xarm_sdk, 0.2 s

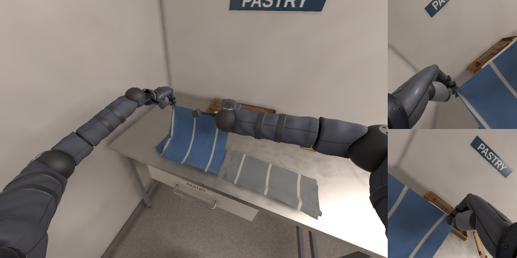R 693 -8 1068, 50 -4 -86, 86 -7 51, 0, tips 13 40 125, 17 52 126, 6 45 62, -10 43 56, -22 41 51. L 748 247 1068, 47 -16 -87, -81 30 -50, 0, tips 12 -48 122, 22 -49 125, 3 -49 125, -13 -47 121, -27 -49 109. Base. Head 11 40. Camera 134 17 1450, 75 15 -64, 20 -98 0
right.set_servo_cartesian([693.1, -7.8, 1068.2, 149.6, -0.1, 85.5])
right.set_gripper_position(0)
right.move_thumb(12.9, 40.0, 125.1)
right.move_index(16.9, 51.6, 125.7)
right.move_middle(6.5, 45.2, 62.4)
right.move_ring(-10.1, 42.6, 56.0)
right.move_little(-21.8, 41.4, 50.9)
left.set_servo_cartesian([748.2, 247.1, 1067.6, -150.0, 0.3, -109.8])
left.set_gripper_position(0)
left.move_thumb(12.4, -48.0, 121.9)
left.move_index(21.6, -49.3, 125.3)
left.move_middle(2.8, -48.9, 124.9)
left.move_ring(-12.7, -46.7, 121.5)
left.move_little(-27.3, -48.8, 109.4)
base.move(0.0, 0.0, 0.0)
head.move(11.4, 40.0)

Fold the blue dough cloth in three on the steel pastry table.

right.set_servo_cartesian([673.9, -3.3, 1086.9, 150.1, 0.1, 86.0])
right.move_thumb(18.5, 73.4, 108.7)
right.move_index(22.8, 19.3, 108.6)
right.move_middle(6.5, 44.4, 63.0)
right.move_ring(-10.6, 42.1, 56.7)
right.move_little(-21.1, 40.6, 51.6)
left.set_servo_cartesian([728.0, 251.2, 1085.3, -150.5, 0.1, -110.3])
left.move_thumb(18.2, -70.7, 109.9)
left.move_index(19.1, -32.9, 117.5)
left.move_middle(4.3, -41.7, 121.0)
left.move_ring(-12.7, -47.5, 121.5)
left.move_little(-27.2, -49.1, 109.2)
base.move(-0.1, 0.0, 0.0)
head.move(11.4, 40.1)
